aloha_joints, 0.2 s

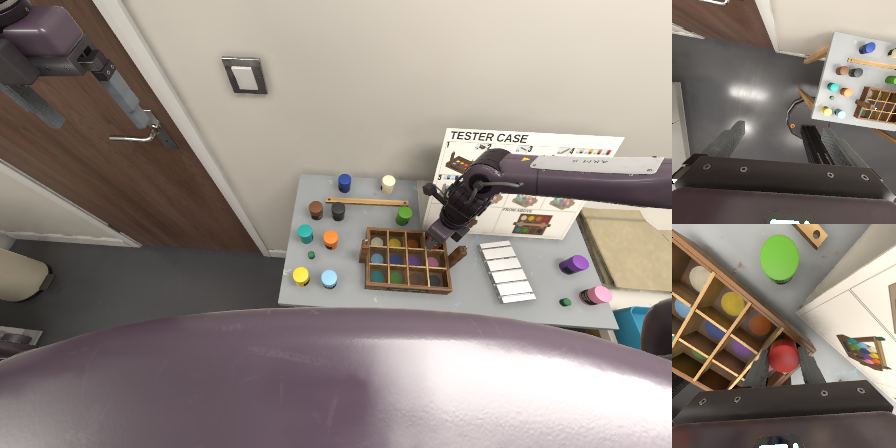R joints 86 52 -124 99 -54 -8 -86, 424 -277 57, 0 0 -100, 66 -75 0, 40. L joints -10 139 22 109 -77 47 129, 421 333 473, 0 0 -100, 0 -100 0, 110. Torso joints 886. Base. Head 0 62. Camera 120 0 727, 47 0 -88, 0 -100 0
[-0.167, 2.426, 0.390, 1.894, -1.347, 0.825, 2.244, 1.00, 1.497, 0.904, -2.157, 1.726, -0.935, -0.144, -1.502, 0.37, 0.886, 0.000, 0.000, 0.000, 0.000, 1.083]

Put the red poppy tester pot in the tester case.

[-0.168, 2.427, 0.390, 1.893, -1.347, 0.826, 2.244, 1.00, 1.495, 0.900, -2.157, 1.721, -0.935, -0.140, -1.502, 0.51, 0.886, 0.000, 0.000, 0.000, 0.002, 1.081]
